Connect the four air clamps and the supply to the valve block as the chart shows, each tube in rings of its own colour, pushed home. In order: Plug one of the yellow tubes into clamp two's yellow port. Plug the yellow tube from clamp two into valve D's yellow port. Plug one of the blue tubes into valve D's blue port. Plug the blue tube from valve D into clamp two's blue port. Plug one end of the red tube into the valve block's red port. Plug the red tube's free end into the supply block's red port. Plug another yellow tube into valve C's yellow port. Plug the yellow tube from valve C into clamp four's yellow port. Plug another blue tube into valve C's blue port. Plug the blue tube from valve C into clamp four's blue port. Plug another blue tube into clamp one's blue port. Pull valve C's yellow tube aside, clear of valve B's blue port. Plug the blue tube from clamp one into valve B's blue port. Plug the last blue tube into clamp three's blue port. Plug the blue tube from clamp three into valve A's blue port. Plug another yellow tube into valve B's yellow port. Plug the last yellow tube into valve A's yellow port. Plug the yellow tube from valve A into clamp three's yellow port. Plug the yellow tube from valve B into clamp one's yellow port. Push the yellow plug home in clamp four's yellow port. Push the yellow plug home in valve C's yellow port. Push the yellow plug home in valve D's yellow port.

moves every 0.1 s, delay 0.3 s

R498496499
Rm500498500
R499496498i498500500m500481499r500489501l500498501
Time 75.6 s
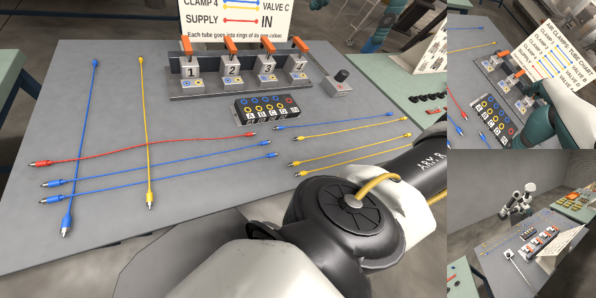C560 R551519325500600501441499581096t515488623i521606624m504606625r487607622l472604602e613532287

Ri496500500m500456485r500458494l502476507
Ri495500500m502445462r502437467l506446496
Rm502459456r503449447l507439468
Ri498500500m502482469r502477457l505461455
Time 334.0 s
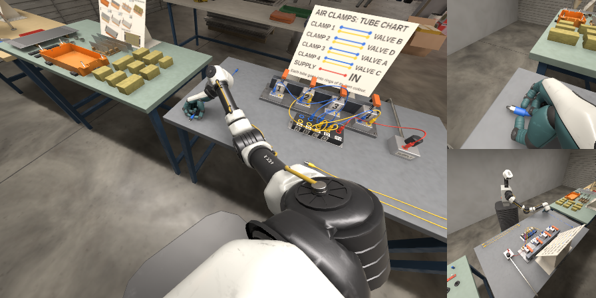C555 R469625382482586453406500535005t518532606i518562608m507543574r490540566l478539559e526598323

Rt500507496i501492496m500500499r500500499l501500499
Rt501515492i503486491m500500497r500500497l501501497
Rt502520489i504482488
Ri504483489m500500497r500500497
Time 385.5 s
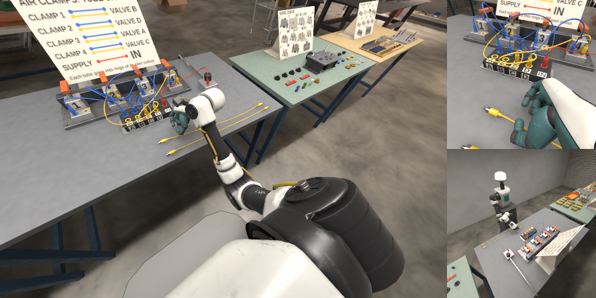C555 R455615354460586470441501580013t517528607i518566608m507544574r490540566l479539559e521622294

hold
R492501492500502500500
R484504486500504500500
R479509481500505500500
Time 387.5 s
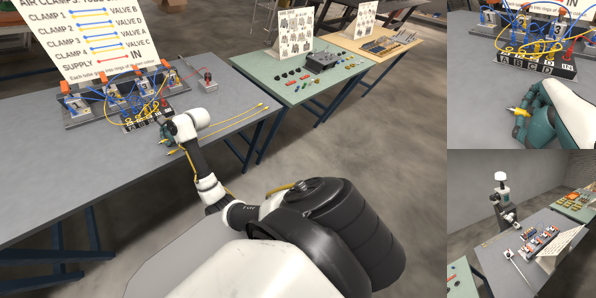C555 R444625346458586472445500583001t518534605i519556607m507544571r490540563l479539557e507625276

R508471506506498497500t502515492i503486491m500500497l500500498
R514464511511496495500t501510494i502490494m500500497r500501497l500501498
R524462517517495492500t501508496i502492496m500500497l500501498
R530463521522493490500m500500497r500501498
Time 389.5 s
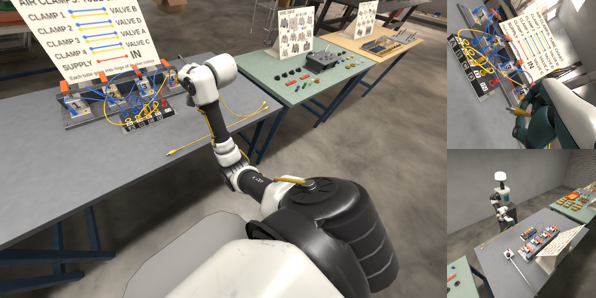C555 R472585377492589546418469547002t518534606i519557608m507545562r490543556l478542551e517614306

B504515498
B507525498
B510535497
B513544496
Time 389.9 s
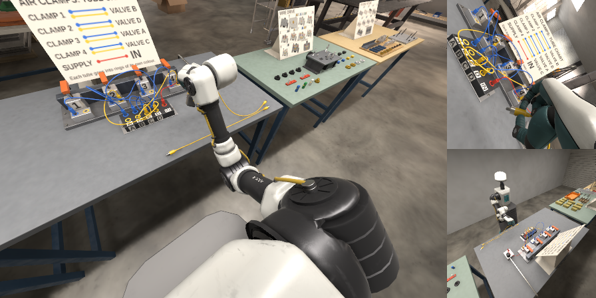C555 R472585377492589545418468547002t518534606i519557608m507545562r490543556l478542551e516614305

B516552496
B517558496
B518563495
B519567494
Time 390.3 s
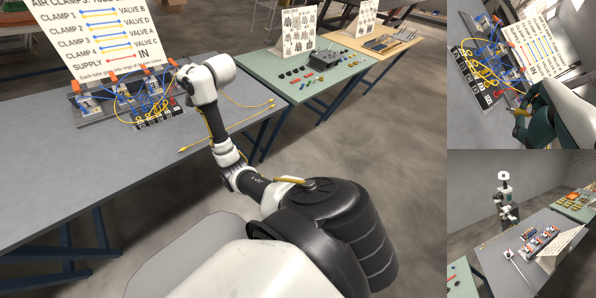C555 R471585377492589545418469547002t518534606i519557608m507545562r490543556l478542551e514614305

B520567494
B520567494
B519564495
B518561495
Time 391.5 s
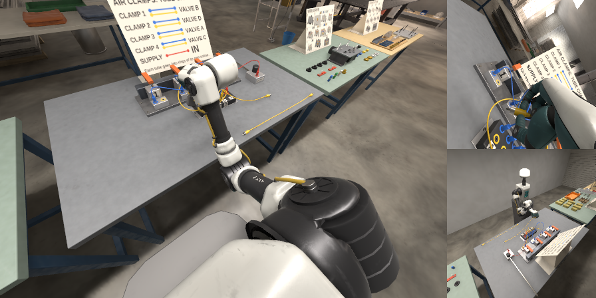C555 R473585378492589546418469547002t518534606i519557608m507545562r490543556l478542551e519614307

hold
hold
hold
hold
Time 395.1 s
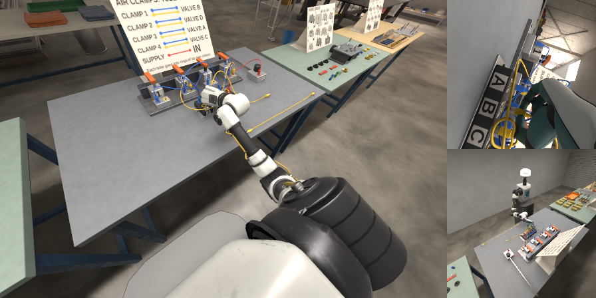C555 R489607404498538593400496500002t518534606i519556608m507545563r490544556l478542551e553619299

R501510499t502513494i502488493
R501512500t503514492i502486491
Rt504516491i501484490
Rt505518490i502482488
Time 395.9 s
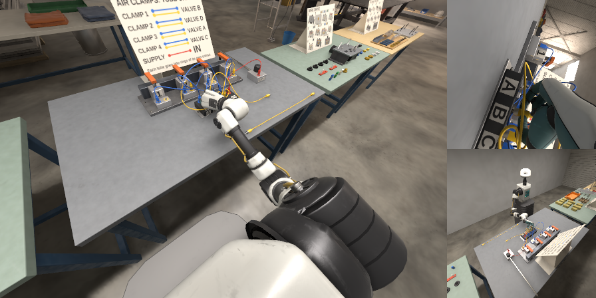C555 R489611405498537593400495499001t514535605i519557608m507545563r490544556l478542551e553620297

hold
hold
hold
hold
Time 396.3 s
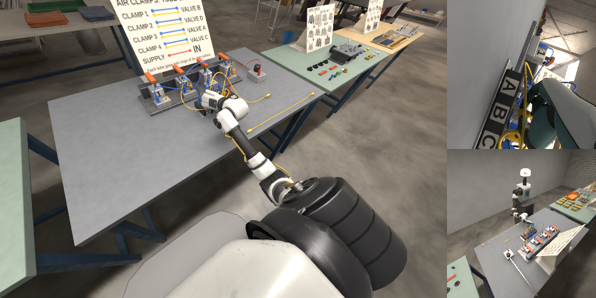C555 R489611404498537593400495499001t514535605i519557608m507545563r490544556l478542551e553620297

hold
hold
hold
hold
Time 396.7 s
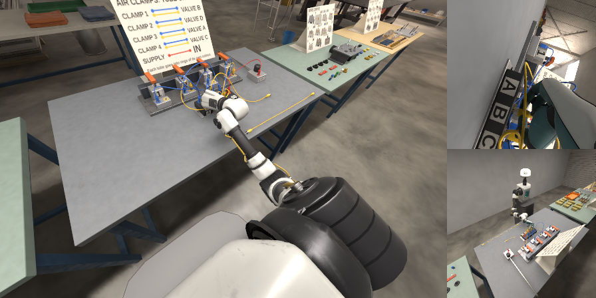C555 R489611404498537593400495499001t514535605i519557608m507545563r490544556l478542551e553620297

hold
hold
hold
hold
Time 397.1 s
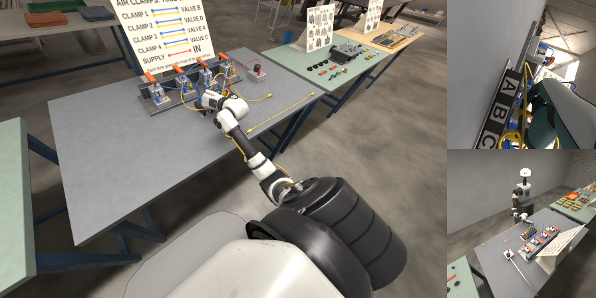C555 R489611404498537593400495499001t514535605i519557608m507545563r490544556l478542551e553620297

hold
hold
hold
hold
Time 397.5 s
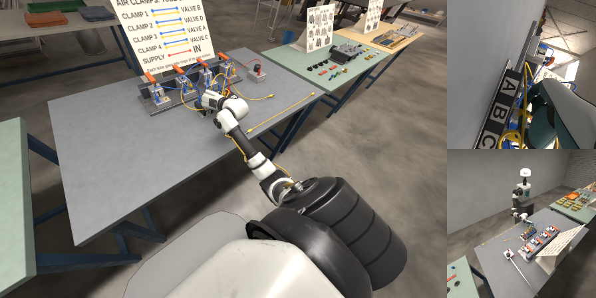C555 R489611404498537593400495499001t514535605i519557608m507545563r490544556l478542551e553620297

hold
hold
hold
hold
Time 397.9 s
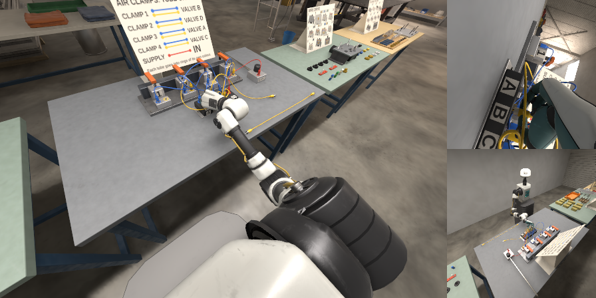C555 R489611404498537593400495499001t514535605i519557608m507545563r490544556l478542551e553620297

hold
hold
hold
hold
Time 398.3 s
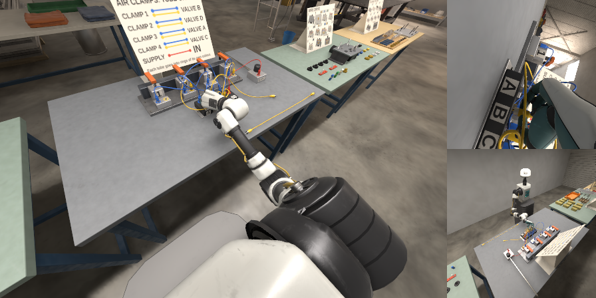C555 R489611404498537593400495499001t514535605i519557608m507545563r490544556l478542551e553620297

hold
hold
hold
hold
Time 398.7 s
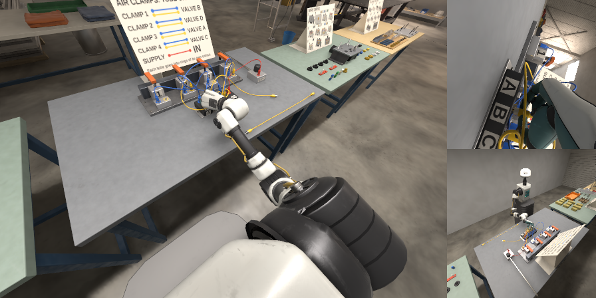C555 R489611404498537593400495499001t514535605i519557608m507545563r490544556l478542551e553620297

hold
hold
hold
hold
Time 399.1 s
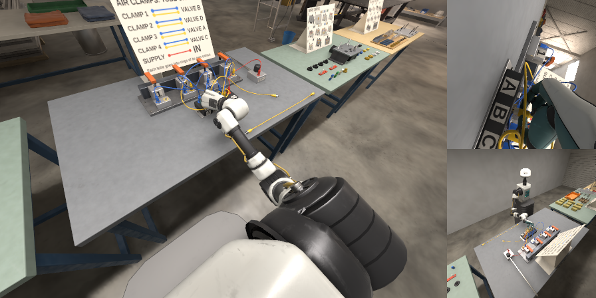C555 R489611404498537593400495499001t514535605i519557608m507545563r490544556l478542551e553620297

hold
hold
R501502499498500500500
R502499500497500500500
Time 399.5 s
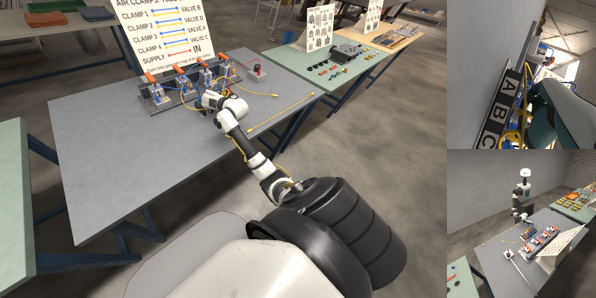C555 R489611404498537593400495499001t514535605i519557608m507545563r490544556l478542551e553620297

R502499500496500499500
R501501499496500499500
R501504499
R501507499
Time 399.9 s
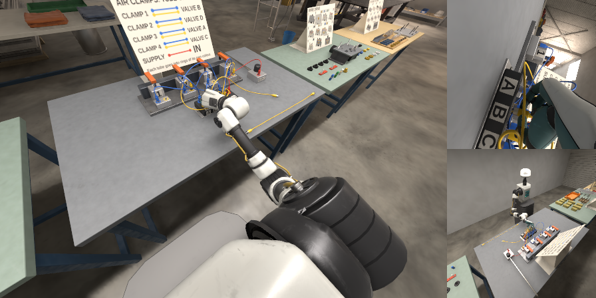C555 R490611404498539592400495500001t515535606i519557608m507545563r490544556l478542551e553619298

R501509499
R501511499
R501509499
hold
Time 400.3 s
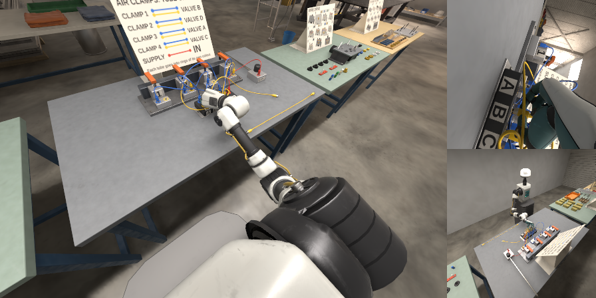C555 R489612405498541591400495500001t515535605i519557608m507545563r490544556l478542551e553619299

R501508499
hold
R501507499
R501504499
R501500499
R501498499
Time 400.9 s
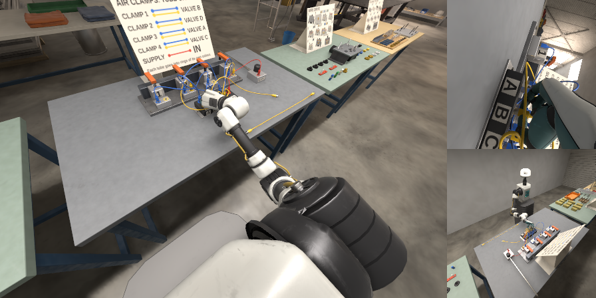C555 R489612405497541591400495499001t514535605i519557608m507545563r490544556l478542551e553619299

R501496499
hold
hold
hold
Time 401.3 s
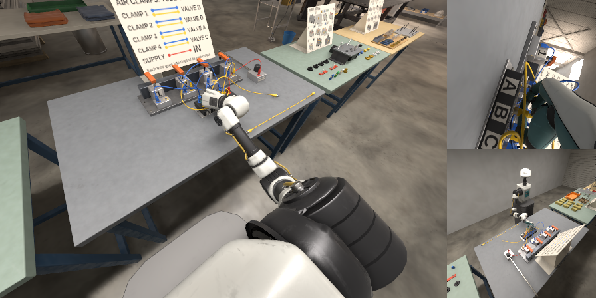C555 R490612404498542591400495500001t515535606i519557608m507545563r490544556l478542551e553619298

Rt504517490i503483488m500500501r500499501
Rt503508497i501493494m500499505r500499502l500500503
Rt502497501i499505499m499499509r500498505l501498506
Rt501493501i498510500m499501507r500498506
Rt502492501i499510501m500500503r500499504l500499503
Rt500493500i499507500m500500502l500500502
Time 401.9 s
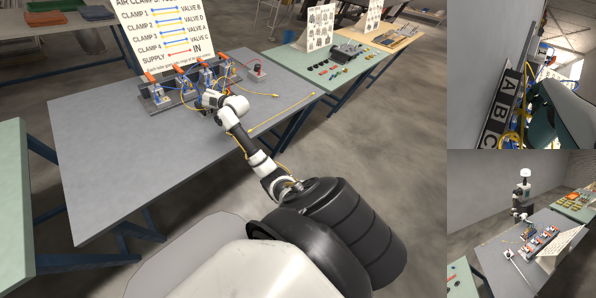C555 R490612404498542591400496500001t516535606i519557608m507545564r490543557l478542551e553619298

Rt500498500i500501500m500500502r500500502l500500502
Rm500499503
R500497496r500500502
R500495492r500500502l501500501
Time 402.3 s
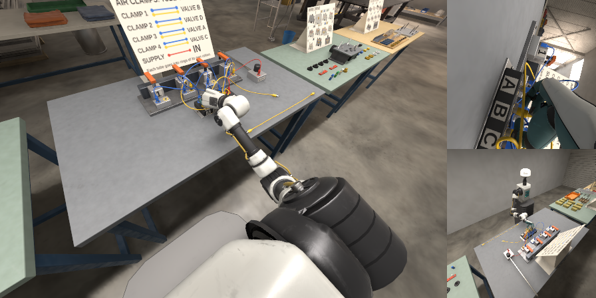C555 R490612404498542591400496500014t518527607i517568608m506544571r490541562l478540557e553619299

R500493488
R500491485l500499501
R500487484498500500500r500499501
R500482485494501501500
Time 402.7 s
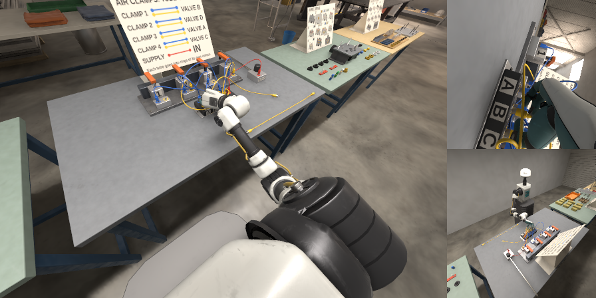C555 R490611403498542591400496500013t517527607i517567608m506543574r490541564l478540559e554619298

R501484489488503502500
R502492493482505502500
R503498494477506503500l501500500
R505499492473507503500
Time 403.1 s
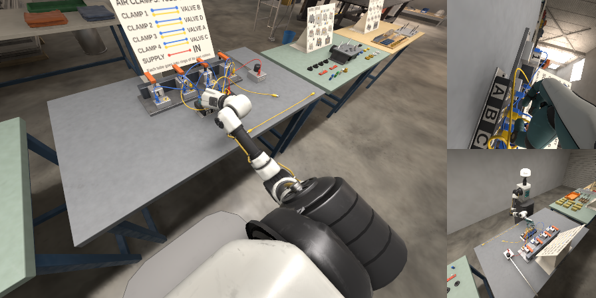C555 R490607397498545589400495500013t517527607i517567608m506543574r490540566l478539560e556619298

R506495489471507502500
R507487486471507501500
R508478485473506501500
R508472485476505501500
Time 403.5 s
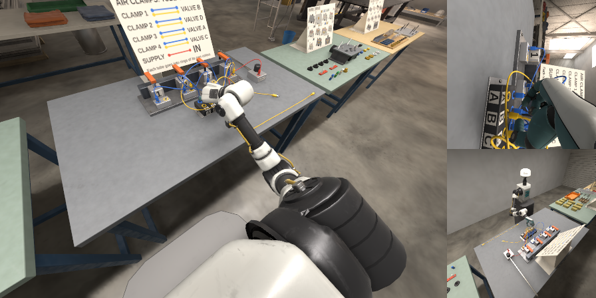C555 R492607394502570571401493510013t517527607i517567608m506543574r490540566l479539560e555614305

R506470488479503502500
R504471491483502503500
R503477494488502502500
R501487496494501501500
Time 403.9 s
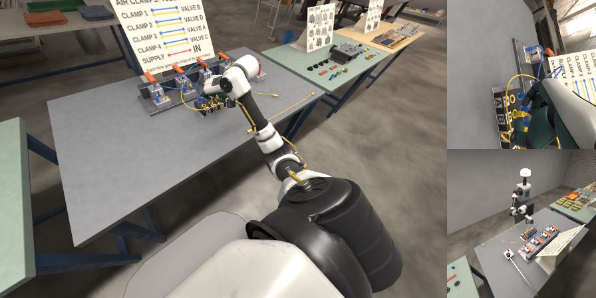C555 R495600387506592539402498521013t517527607i517567608m506543574r490540566l479539560e554604316

hold
hold
B500500499
R500499499 B499500490
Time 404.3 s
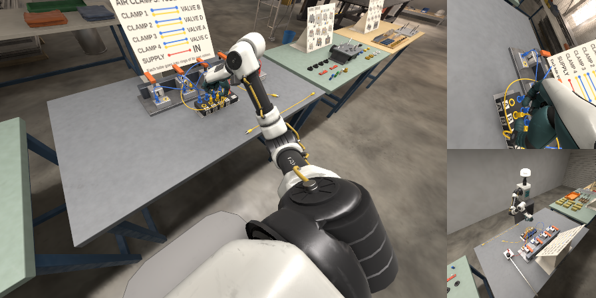C555 R496592384504598521403499524013t517527607i517567608m506543574r490540566l479539560e554597322

B498501474
B496501456
B495501443
B495501437
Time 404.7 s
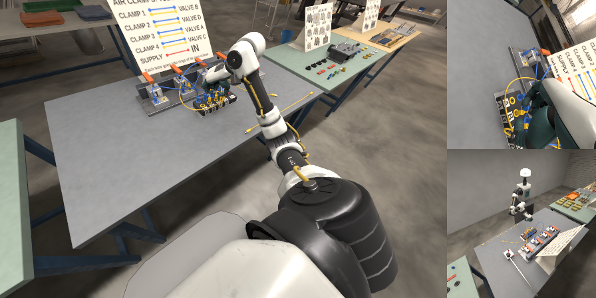C555 R497592384504598521403499524013t517527607i517567608m506543574r490540566l479539560e553597323

B495502438
B496501445
B497501458
B498501476
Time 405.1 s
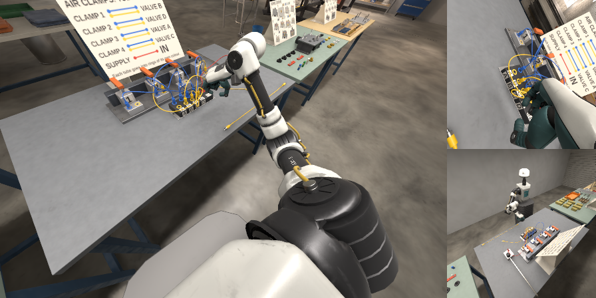C555 R496592384504598521403499524013t517527607i517567608m506543574r490540566l479539560e552597324

hold
hold
hold
hold
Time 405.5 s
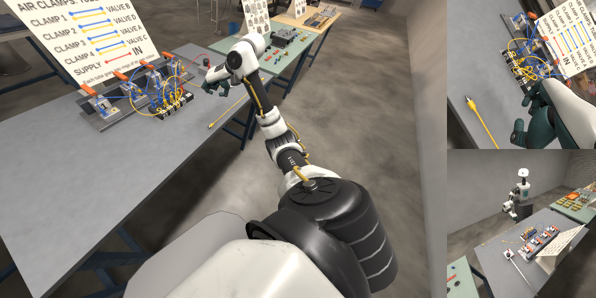C555 R496592384504598521403499523013t517527607i517567608m506543574r490540566l479539560e553597323

hold
hold
R500503499495502502500
R500510499490505505500
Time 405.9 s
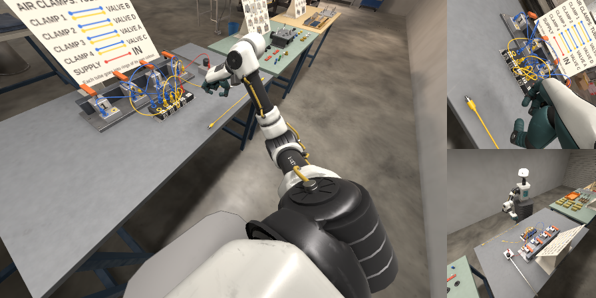C555 R496592384504598521403499524013t517527607i517567608m506543574r490540566l479539560e554597322

R501516498486507507500
R502518497483508508500
R503521496480510508500
R503523496479511509500
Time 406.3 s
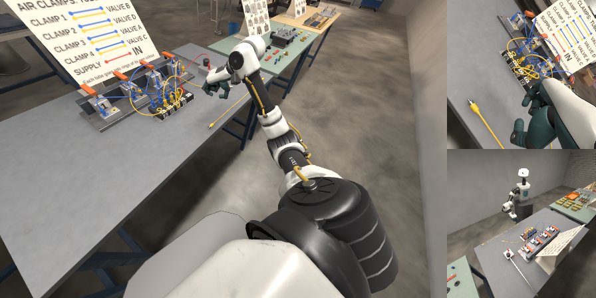C555 R496596384500599512404497528013t517527607i517567608m506543574r490540566l479539560e555596322

R503522495479511509500
R503520495481510508500
R503517495484509507500
R502514495486508506500
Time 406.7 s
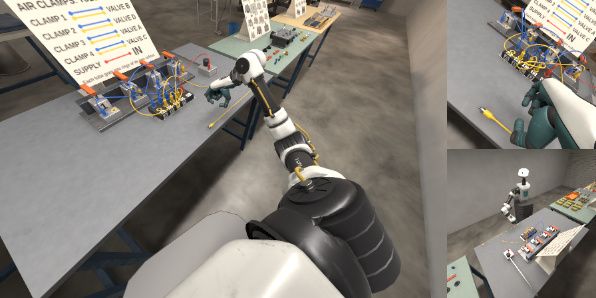C555 R497605382488598484409496542013t517527607i517567608m506543574r490540566l479539560e561596320

R502512496488507505500
R502509496490505505500
R501504497495503503500
hold
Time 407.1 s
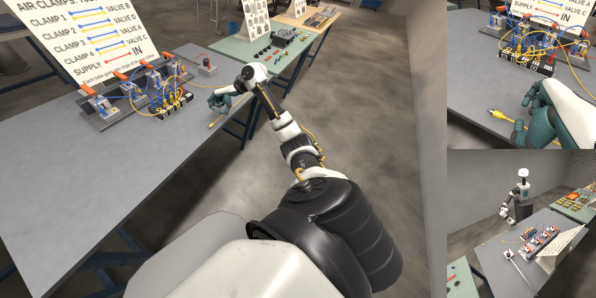C555 R498613379476590464416499554013t517527607i517567608m506543574r490540566l479539560e566596318

R500498499500500500500
hold
hold
R494501491
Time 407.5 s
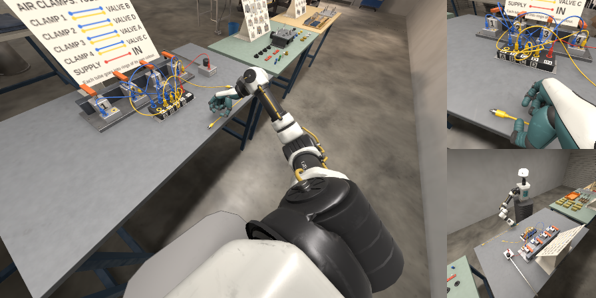C555 R498615379471586459418500557013t517527607i517567608m506543574r490540566l479539560e568596317

R488504483500499500500
R485509479500498499500
R486513480
R490516485500499500500
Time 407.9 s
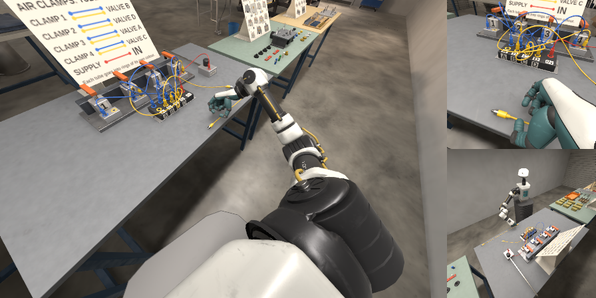C555 R496616377471586458418500557013t517527607i517567608m506543574r490540566l479539560e568596317

R495516491t500505500i500495500
R498513496
R500510498i500495500
R500505499i501495500
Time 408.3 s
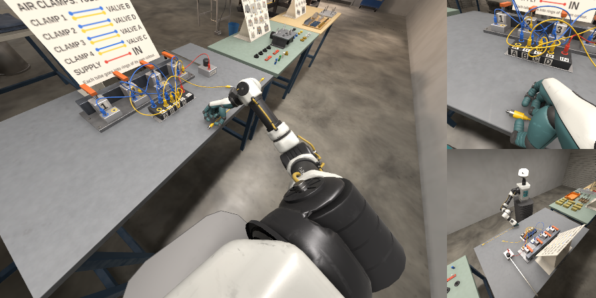C555 R492622370472586458417500555013t517527607i517567608m506543574r490540566l479539560e568601313

Ri501495500
Rt500502500i501495500
Ri500499500
Rt501506497i501493496m500500499r500500499l500500499
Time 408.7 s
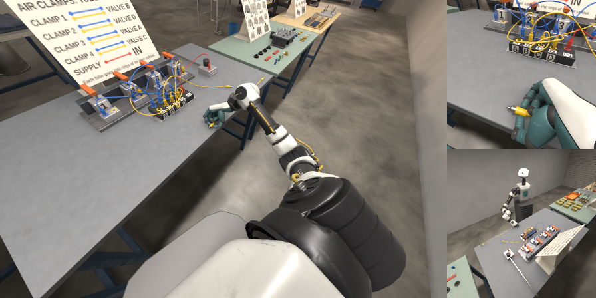C555 R492625370472586458417500555005t518532607i518560608m506543574r490540566l479539560e567603311

Rt501514492i502486491m500500497r500500497l500500497
Rt502519489i504481488l501500497
Rt501517491i502484490m500500497r500500497
Rt502518490i501483489m500500497r500500497l501501497
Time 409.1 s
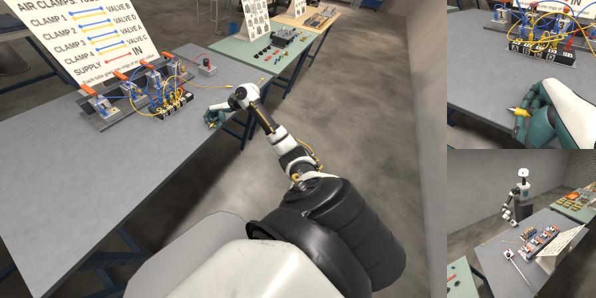C555 R492626370472586458417500555002t518534606i519557607m506543573r490540565l479539559e567603311

Rt502519488i503482488m500500497
Rm500500497r500500497l500500498
R500496500t502519489m500500497r500501497l500500498
R500487501501500500500
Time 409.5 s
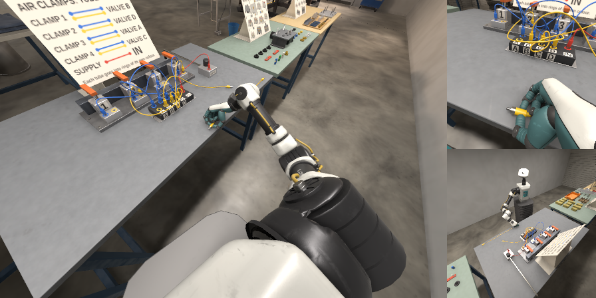C555 R492626370472586458417500555000t518535606i519557607m506543569r490540562l479539555e567603311

R501477505503500500500t503518489i504482489m500500497r500501497l500501498
R503468511506500501500t502514492i502486492m500500497l500501498
R507461519508500501500t502509495i502490495r500501498
R510455527512500502500t501508495i501491495m500501498l500501499
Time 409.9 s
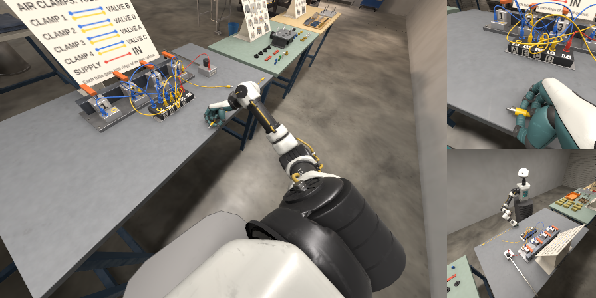C555 R492623370472587459417500555000t517535606i519557608m506543566r490541558l479540553e567603312

R513451533515501502500r500501499
R516449536517502503500m500502499r499501499l500501499
R518449536517502503500
R519449536518502503500t501510495r499501500
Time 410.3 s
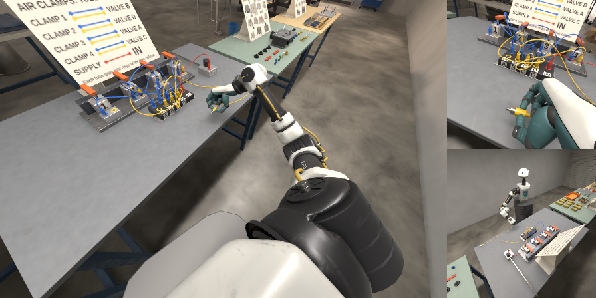C555 R495607380470591471417490555001t518534606i518557608m506544563r490542556l478541551e568596317

R520448536519502503500t501509495i502491495r500501500
R521448535519502503500t501511494i502489494
R521447533519503504500t501510495i502490495
R521446532520503505500
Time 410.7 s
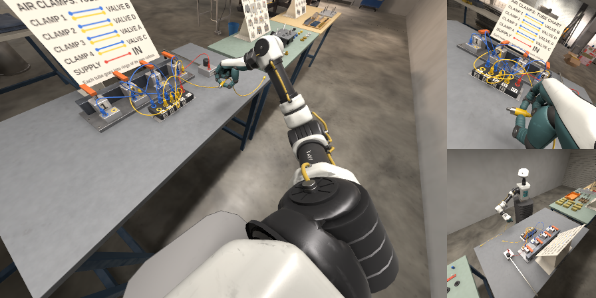C555 R502586397466594495419473552002t517534606i518557608m506545562r490542556l478542550e569585323

R522446531520504505500t501512494i502489494
R522445529520504505500t501510495i502490495
R521445527520505505500t501512494i502489493
R522445525521506505500t502514493i503487492
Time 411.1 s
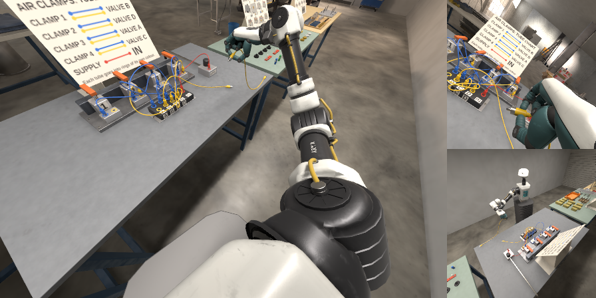C555 R511564413461589522423455545002t517534606i519557608m506545562r490543556l478542550e568577328

R523446523520506505500t502516491i503485490
R523450519518506504500t503518489i504484489
R521456514515506504500t503519488i504482488
R517463510513506503500
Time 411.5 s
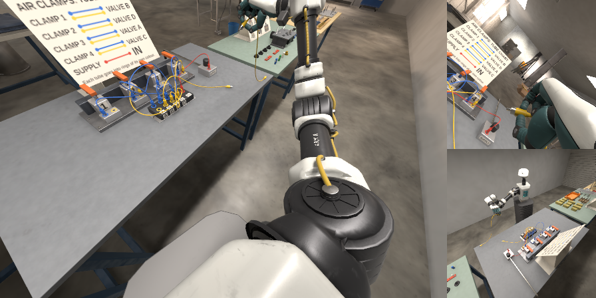C555 R520542426457576549430438535002t517534606i519556608m506545562r490543556l478542550e565569331

R515470507511505502500t502518489
R512474505509504502500t501514493i503486492
R512475503508504502500t501509495i502491495m500500499r500501499
R513472503509504502500
